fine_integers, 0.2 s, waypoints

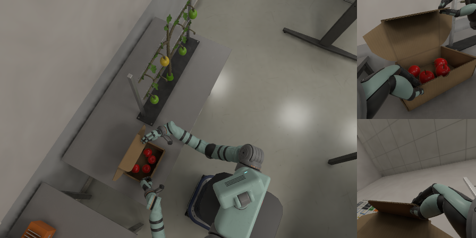R 631 -73 222, 48 88 -3, 7 -1 100, 0, tips 11 35 104, 18 43 105, 3 46 106. L 528 82 72, 0 -53 -85, -100 0 0, 0, tips 13 -34 104, 18 -43 106, 2 -44 104. Base. Camera 329 134 1576, 13 -29 -95, -89 -45 1
63146,-7330,22249,5804,19785,19554,0,1064,3475,10379,1792,4267,10460,315,4592,10622,52779,8223,7179,19036,-19061,5488,0,1258,-3450,10371,1757,-4331,10579,220,-4407,10431,0,0,0

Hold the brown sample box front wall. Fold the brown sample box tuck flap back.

63747,-7344,20477,5534,19855,19462,0,1127,6809,8253,1492,1967,9061,415,2992,9722,52802,8283,7139,19041,-19069,5445,0,1785,-6829,8148,1509,-1536,8884,434,-3280,9801,0,3,0
